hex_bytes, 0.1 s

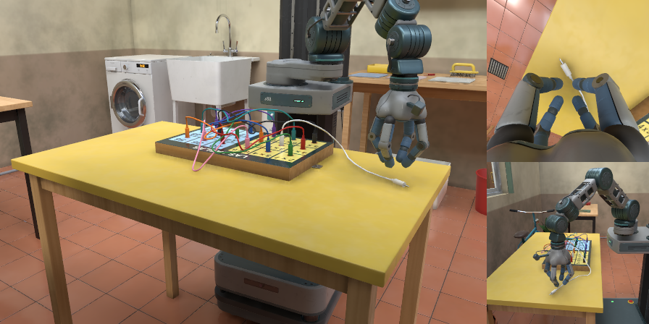R 352 292 930, 0 100 0, -70 0 72, 32, tips 0 -26 157, 25 0 158, 0 25 157, -26 0 158. Base. Camera 349, 0 31 95, 100 1 0

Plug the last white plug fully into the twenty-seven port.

8647A183A7FE7FF7F0CD3800800800800800800800800800800800800800800800
